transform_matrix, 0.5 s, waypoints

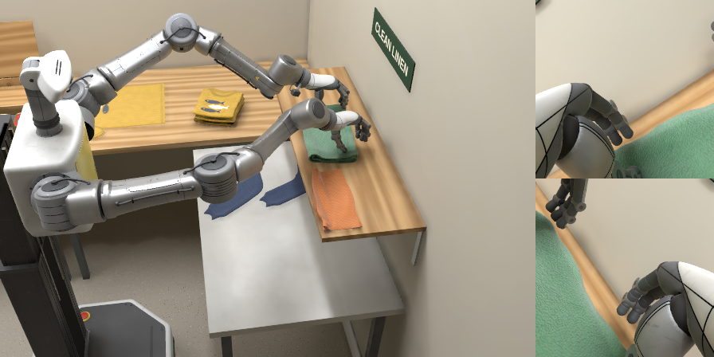R 916 50 1139, 35 0 -94, 84 44 32, 50, tips 13 15 134, 25 81 135, 6 80 136, -11 81 132. L 908 245 1137, 35 0 -93, -93 -4 -35, 35, tips 15 -28 133, 25 -79 135, 6 -80 135, -11 -79 131. Base. Camera 443 -1324 2194, 12 76 -64, 99 -15 0
right matrix: -0.414 0.839 0.353 0.916 0.897 0.442 0.001 0.050 -0.156 0.317 -0.936 1.139; gripper: 0.050; thumb: 0.013 0.015 0.134; index: 0.025 0.081 0.135; middle: 0.006 0.080 0.136; ring: -0.011 0.081 0.132
left matrix: 0.037 -0.934 0.355 0.908 -0.999 -0.041 -0.004 0.245 0.019 -0.354 -0.935 1.137; gripper: 0.035; thumb: 0.015 -0.028 0.133; index: 0.025 -0.079 0.135; middle: 0.006 -0.080 0.135; ring: -0.011 -0.079 0.131
base: 0.000 0.000 0.000

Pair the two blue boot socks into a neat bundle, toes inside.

right matrix: -0.414 0.838 0.354 0.919 0.897 0.442 0.001 0.050 -0.156 0.318 -0.935 1.142; gripper: 0.044; thumb: 0.014 0.021 0.134; middle: 0.006 0.081 0.136
left matrix: 0.037 -0.933 0.357 0.912 -0.999 -0.041 -0.005 0.245 0.019 -0.357 -0.934 1.142; gripper: 0.043; thumb: 0.014 -0.021 0.134; index: 0.024 -0.081 0.136; middle: 0.006 -0.081 0.135; ring: -0.011 -0.081 0.131
